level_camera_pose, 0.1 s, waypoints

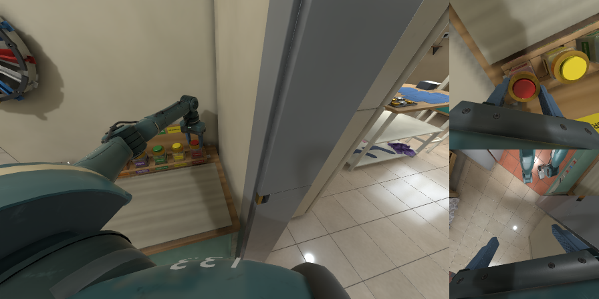R 354 100 86, 0 100 0, -88 0 48, 110. L -148 466 602, 0 100 0, -92 0 40, 58. Base. Head 29 40. Camera 1391, 0 64 76, 100 0 0
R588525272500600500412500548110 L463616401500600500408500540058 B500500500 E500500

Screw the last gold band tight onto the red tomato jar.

L463617401499600499452500588049 E496499
